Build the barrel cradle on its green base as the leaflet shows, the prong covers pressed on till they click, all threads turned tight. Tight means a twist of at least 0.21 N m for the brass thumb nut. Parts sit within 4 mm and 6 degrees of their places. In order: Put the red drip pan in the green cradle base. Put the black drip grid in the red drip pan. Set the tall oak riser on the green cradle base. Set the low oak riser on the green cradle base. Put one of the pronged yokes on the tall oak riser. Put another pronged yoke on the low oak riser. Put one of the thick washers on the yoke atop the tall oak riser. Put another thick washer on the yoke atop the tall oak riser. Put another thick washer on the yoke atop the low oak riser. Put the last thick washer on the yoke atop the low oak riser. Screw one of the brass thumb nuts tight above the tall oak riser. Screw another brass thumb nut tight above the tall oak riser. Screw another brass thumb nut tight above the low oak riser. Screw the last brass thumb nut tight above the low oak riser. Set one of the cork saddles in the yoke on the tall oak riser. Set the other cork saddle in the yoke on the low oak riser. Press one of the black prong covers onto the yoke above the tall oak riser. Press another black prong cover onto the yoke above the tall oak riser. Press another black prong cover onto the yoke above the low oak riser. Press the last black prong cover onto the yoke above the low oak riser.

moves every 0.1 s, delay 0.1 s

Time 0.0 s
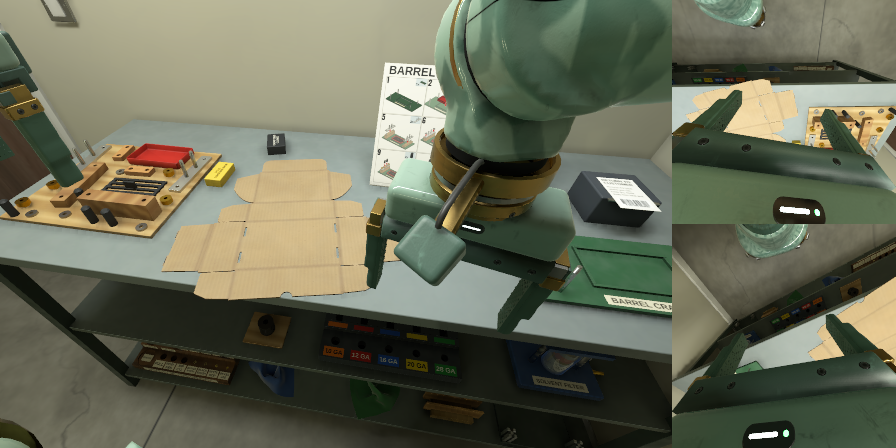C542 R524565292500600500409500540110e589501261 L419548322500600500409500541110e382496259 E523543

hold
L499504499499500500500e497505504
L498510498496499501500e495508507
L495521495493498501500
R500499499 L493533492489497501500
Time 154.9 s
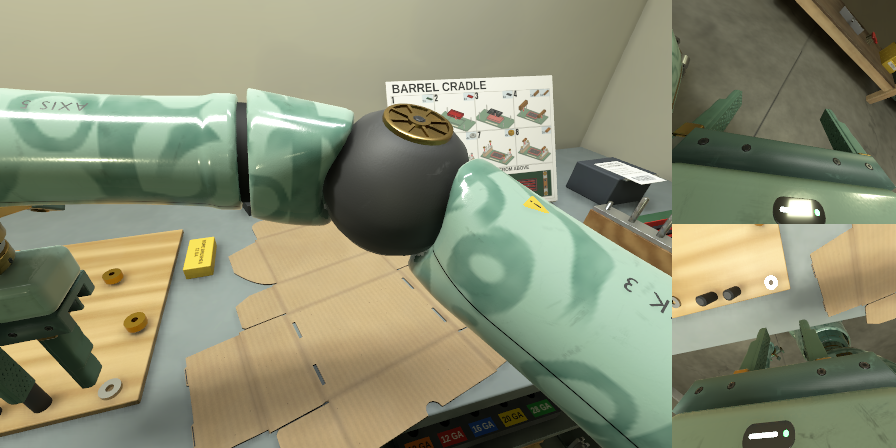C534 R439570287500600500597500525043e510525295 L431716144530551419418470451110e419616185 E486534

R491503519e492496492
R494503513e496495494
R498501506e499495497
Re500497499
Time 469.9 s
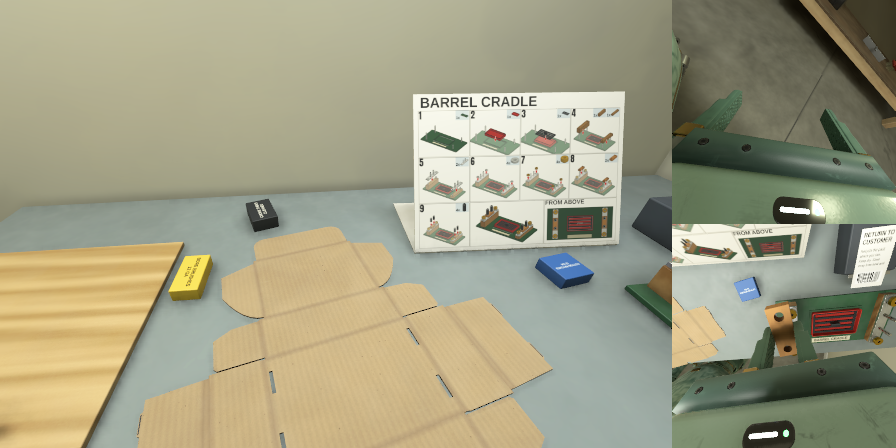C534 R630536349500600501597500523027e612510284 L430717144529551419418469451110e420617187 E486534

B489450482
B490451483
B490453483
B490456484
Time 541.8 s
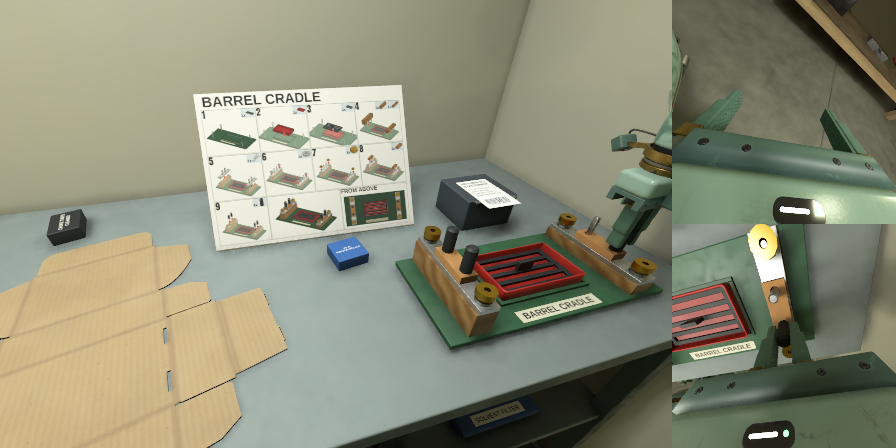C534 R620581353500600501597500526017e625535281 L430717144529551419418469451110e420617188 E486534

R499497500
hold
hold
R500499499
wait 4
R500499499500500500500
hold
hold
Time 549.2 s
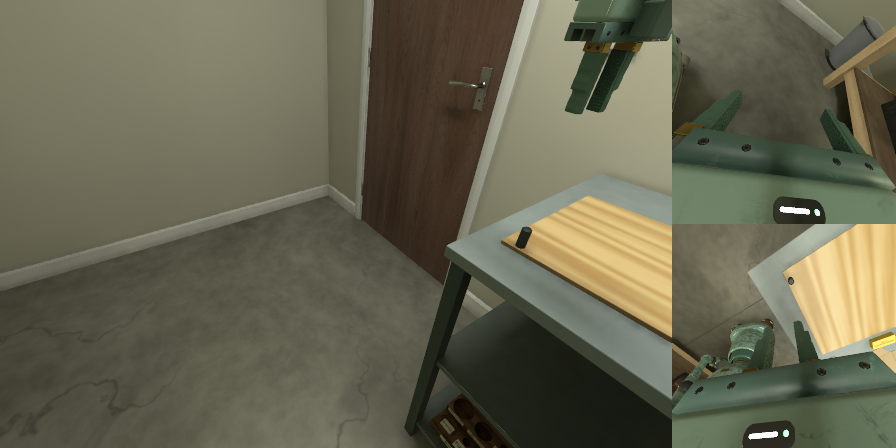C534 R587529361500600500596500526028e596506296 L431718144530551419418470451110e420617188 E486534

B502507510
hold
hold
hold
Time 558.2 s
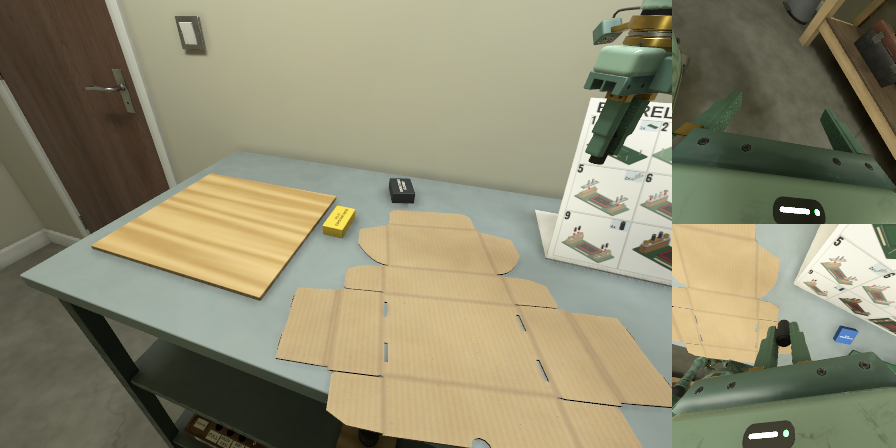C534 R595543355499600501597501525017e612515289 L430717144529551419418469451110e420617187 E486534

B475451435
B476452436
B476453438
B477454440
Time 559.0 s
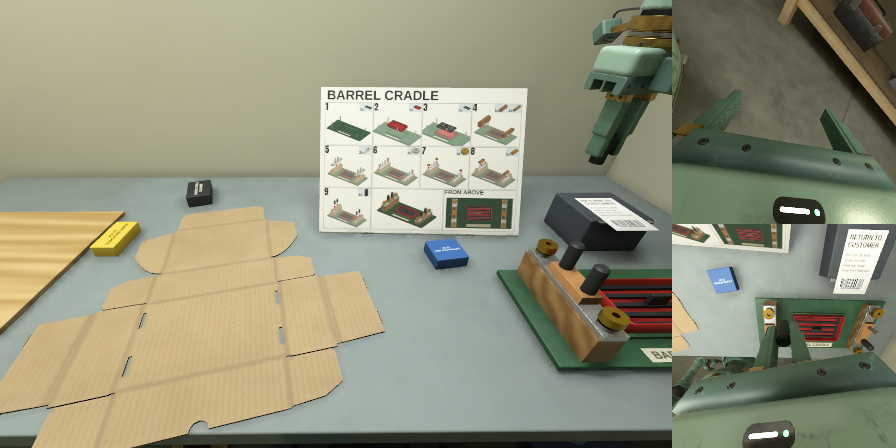C534 R595543355499600501597501525017e612515289 L430717144529551419418469451110e420617188 E486534

B484466455
B485469460
B487472464
B488475468
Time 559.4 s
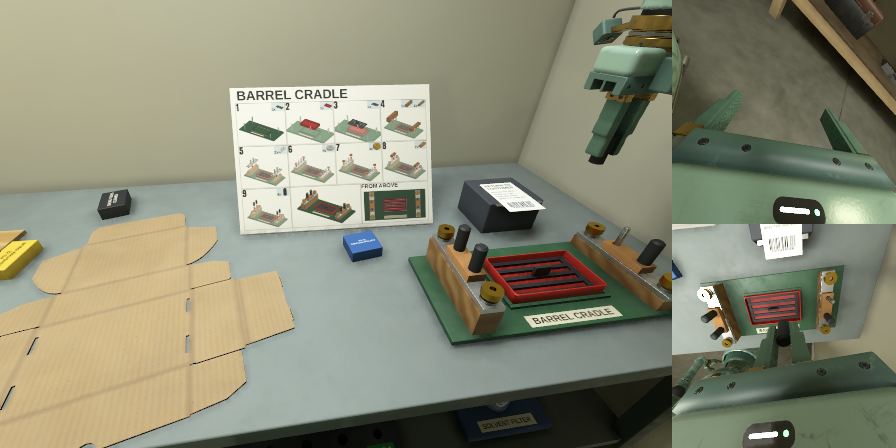C534 R595543355499600501597501525017e612515289 L430718144529551419418470451110e420617188 E486534

B490478472
B492482477
B494486481
B495490487
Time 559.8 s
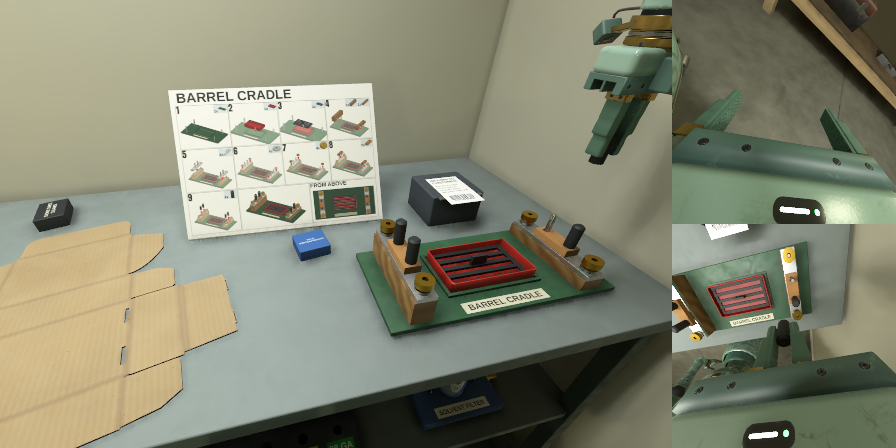C534 R595543355499600501597501525017e611515289 L430717144529551419418469451110e420617188 E486534

B497493492
hold
hold
hold
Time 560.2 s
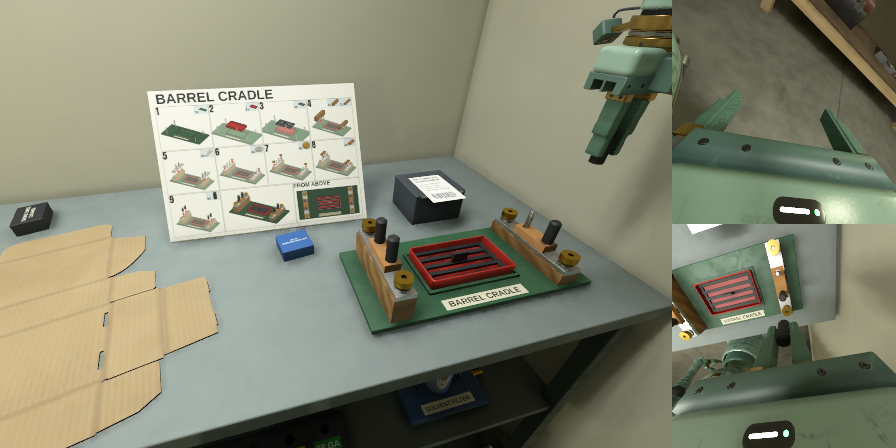C534 R595543355499600501597501525017e612515289 L430717144529551419418470451110e420617188 E486534

hold
hold
hold
hold
R499507503
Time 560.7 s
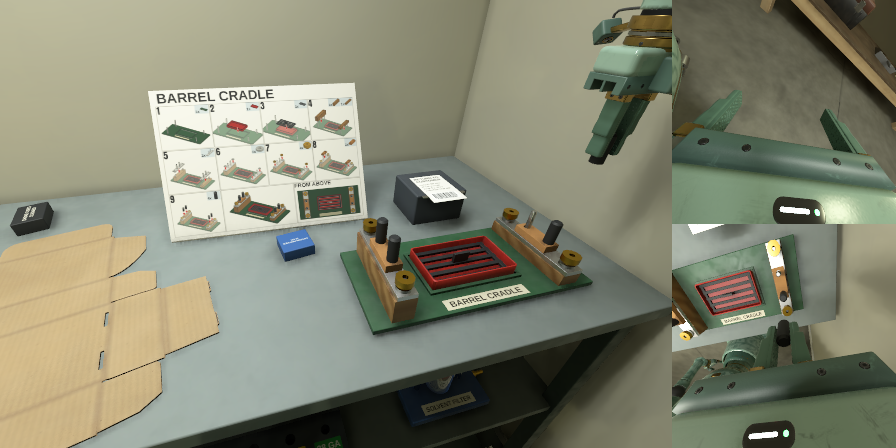C534 R595542355499600501597500525017e612515289 L430718144529551419418470451110e420617188 E486534

R498517509
R496532518
R495543524500499500500
R495546526499499500500
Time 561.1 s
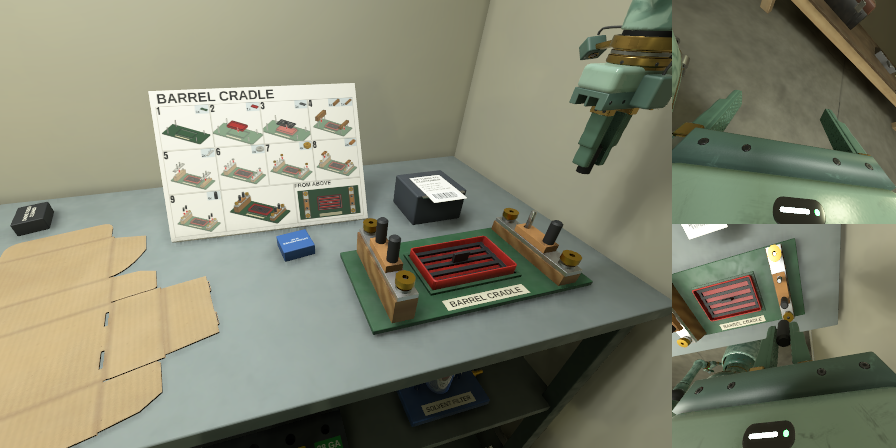C534 R593552360499600500597501525017e610521294 L430718144529551419418470451110e420617188 E486534

R495540523
R496529516
R498518510
R499508505
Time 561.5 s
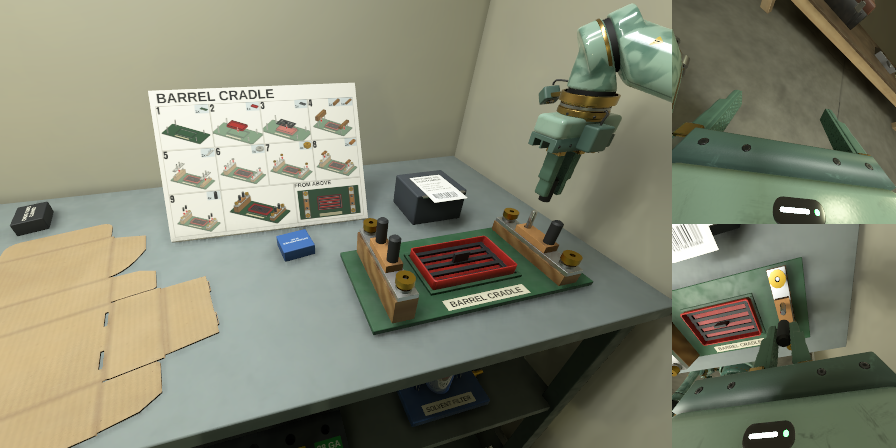C534 R592567368499600499597501526017e606527299 L430717144530551419418470451110e420617188 E486534

hold
hold
hold
hold
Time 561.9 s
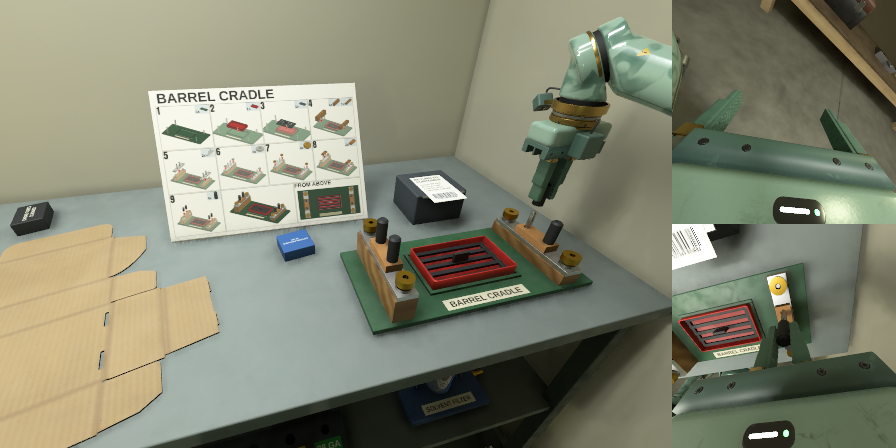C534 R591569369499600500597501526017e606527300 L430718144529551419418470451110e420617188 E486534

R500501499
R500503499
R500505500
R499505500
R499505500
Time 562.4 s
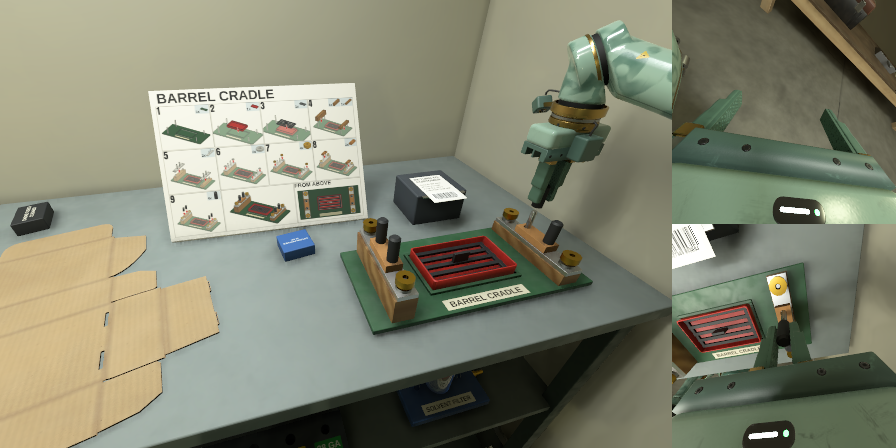C534 R591570369499600500597501526017e606528300 L430718144529551419418470451110e420617188 E486534

R500505500
R500505500
R500505499
R500506499
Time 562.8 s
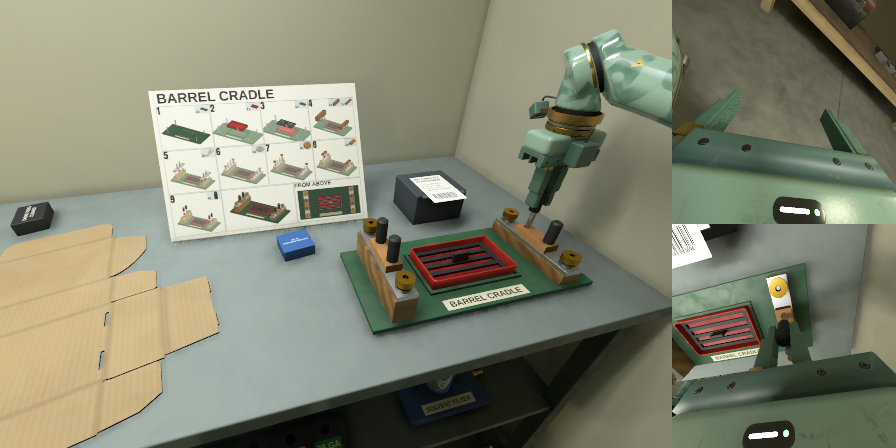C534 R591573370499600500597501526017e607530300 L430718144529551419418470451110e420617188 E486534

R500507500
R500506500
R499504500
R499505500
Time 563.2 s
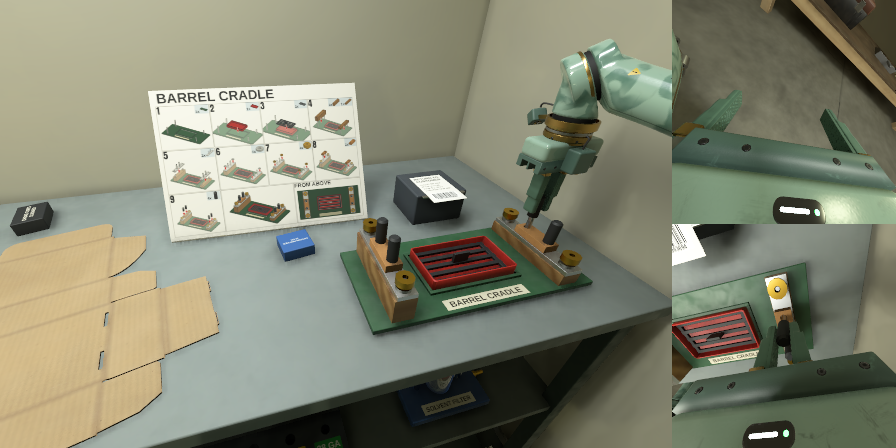C534 R591575369499600500597501526017e607531300 L430718144529551419418470451110e420617188 E486534

R500506500
R500506500
R499506500
R499505500
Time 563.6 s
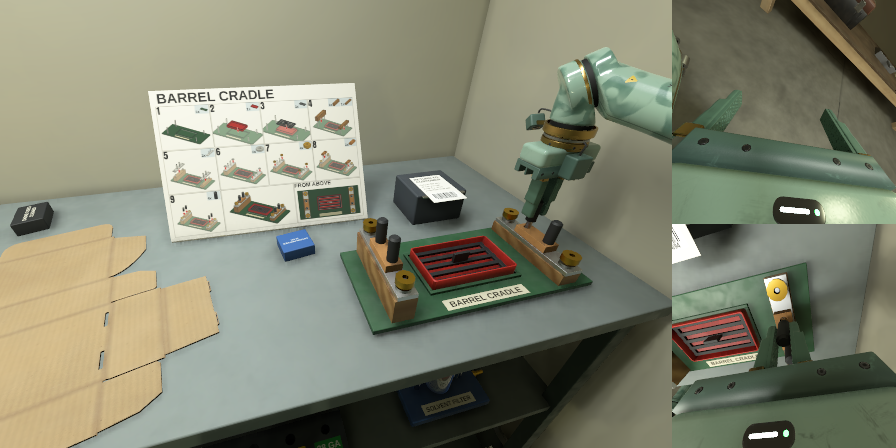C534 R591578369499600499597501526017e608532300 L430718144529551419418470451110e420617188 E486534

R499506500
R499506500
R500506500
R499505500
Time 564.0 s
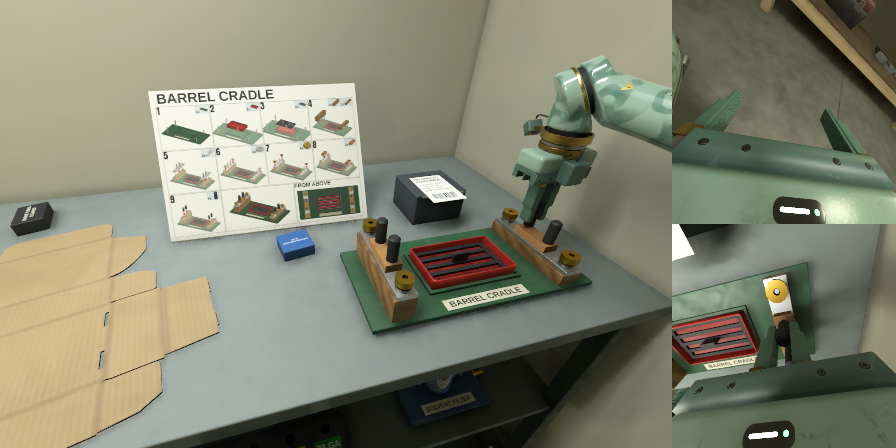C534 R591580370499600500597501526017e608534300 L430718144529551419418470451110e420617188 E486534

R499503500
R500500500
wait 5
R499502500
R499505500
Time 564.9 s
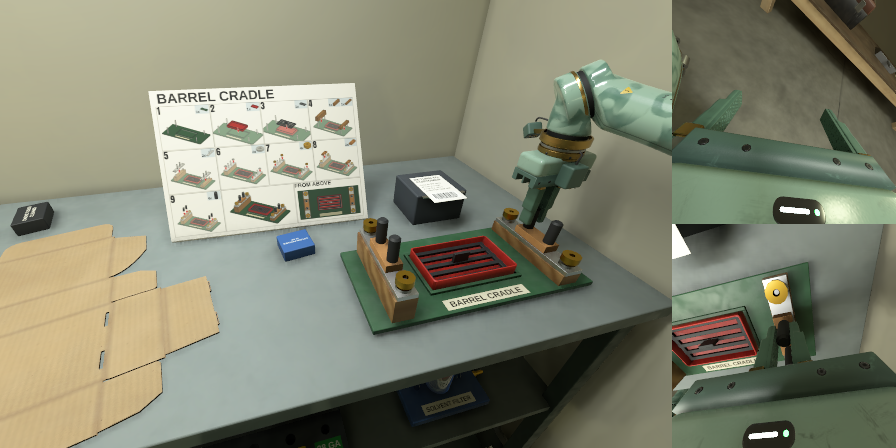C534 R591581370499600500597501526017e608534300 L430718144529551419418470451110e420617188 E486534

R499507500
R499509500
R499510500
R500511500
hold
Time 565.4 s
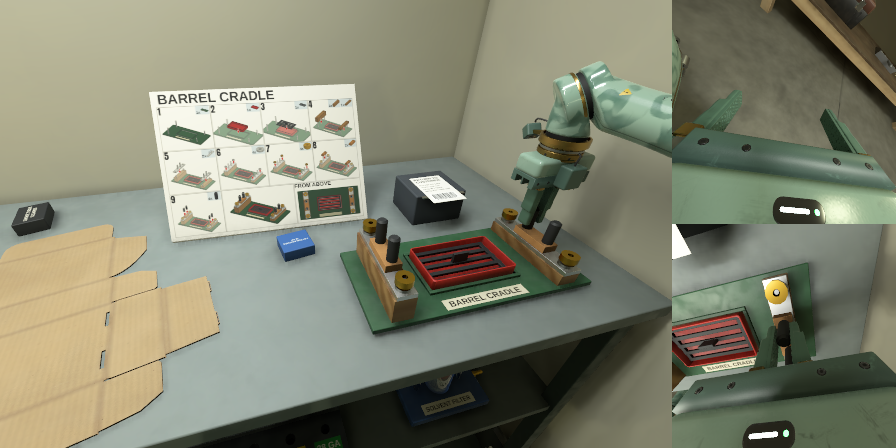C534 R591581370499600501597500526017e609534300 L431718145530551419418470451110e420617188 E486534

hold
R499513500
R499514500
R499515500
R499515500
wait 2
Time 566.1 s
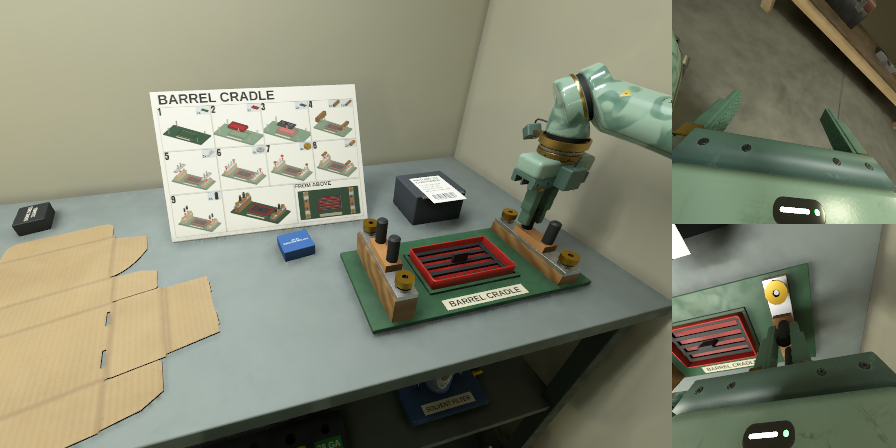C534 R591581370499600501597500526017e609534300 L431718145530551419418470451110e420618189 E486534

R499509500499500500500
R499503500500500500500
R499500500
R499499500
R499498500
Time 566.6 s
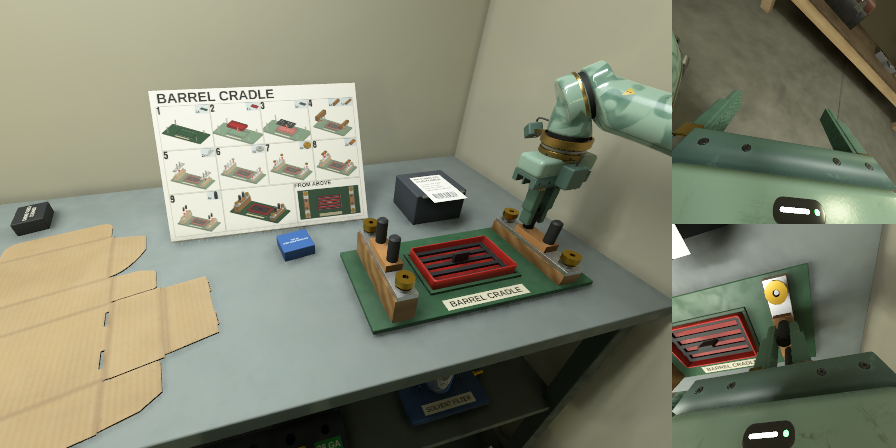C534 R591581369499600501597500526017e609534299 L430717144529551419418469451110e420617187 E486534

hold
hold
R500499500
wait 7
R500499499500500500533
hold
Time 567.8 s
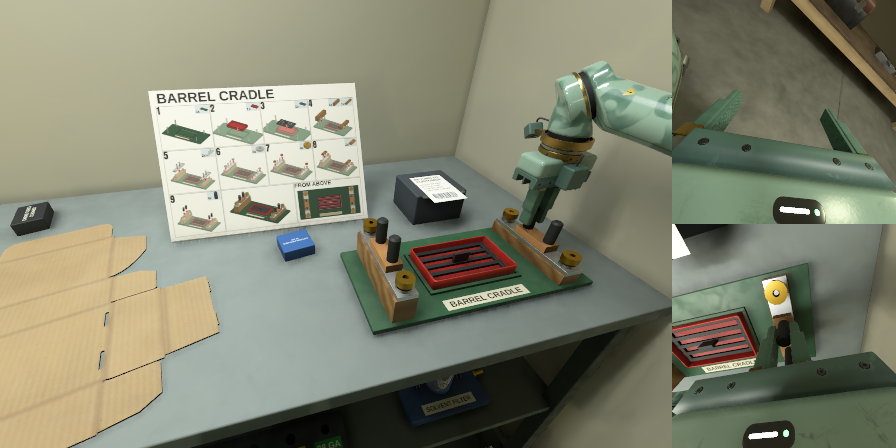C534 R591581369499600501597500526020e609534299 L430718144529551419418470451110e420617188 E486534

hold
hold
hold
R500500500
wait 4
R500498500
R500491500
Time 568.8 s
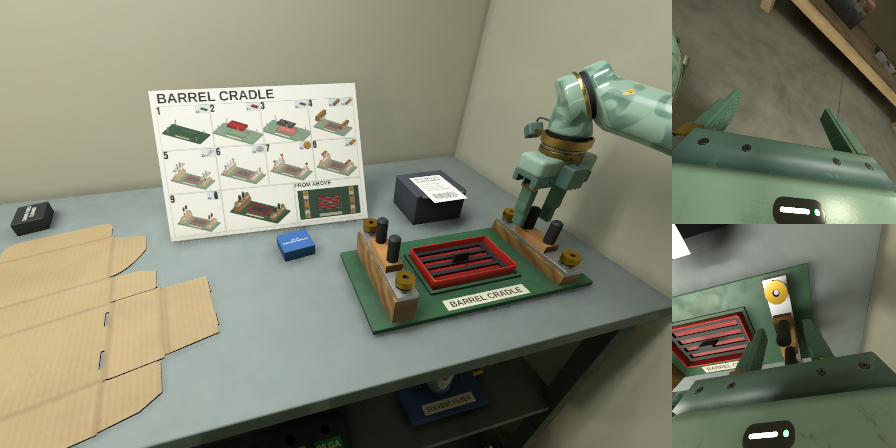C534 R591581369499600501597500526050e609534299 L430718144529551419418470451110e420617188 E486534

R500480499
R500466496
R502455491
R505452480
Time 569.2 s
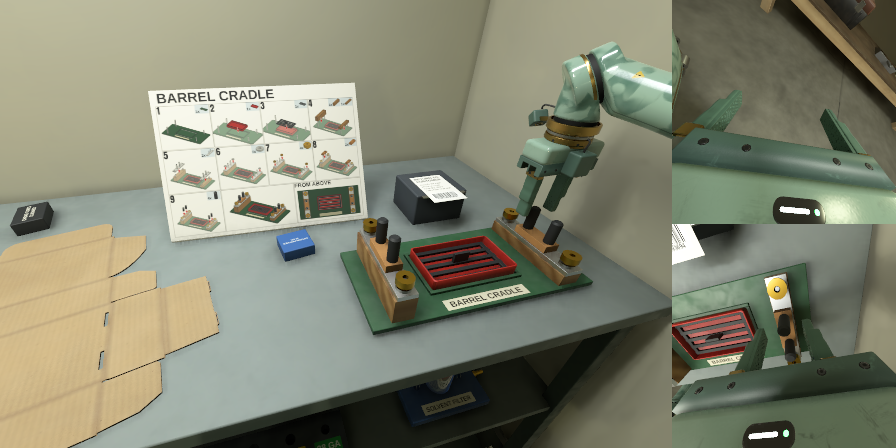C534 R591571368499600501597500526050e608528298 L430717144529551419418470451110e420617188 E486534

R508455470
R510462464
R510470464499501500500
R507481473
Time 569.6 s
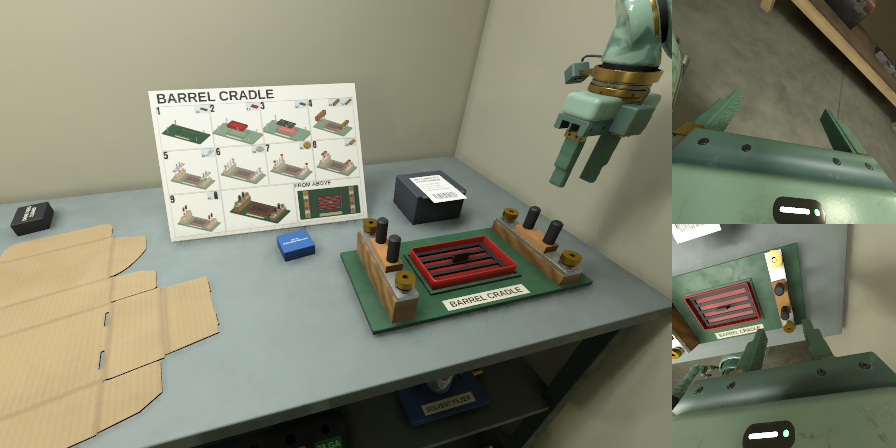C534 R595553356499600502597500526050e616522289 L430718144529551419418470451110e420617188 E486534

R505489484
R502495493
R501498497
hold
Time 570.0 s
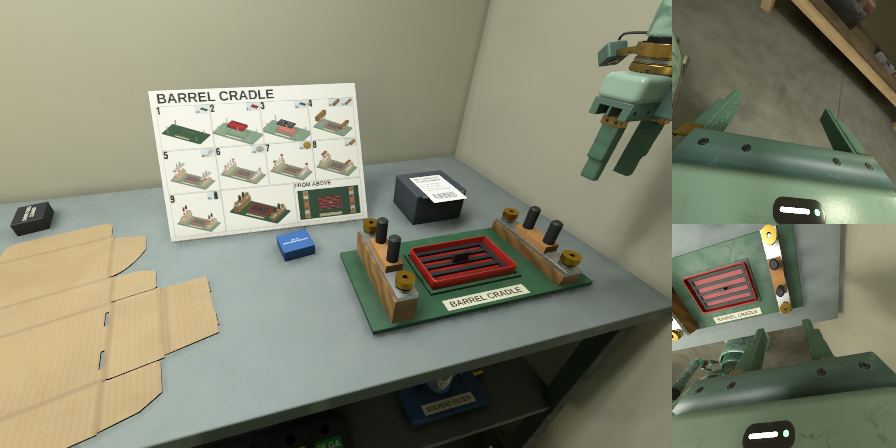C534 R596549350499600501597500525050e618521286 L430718144529551419418470451110e420617188 E486534

hold
hold
hold
hold
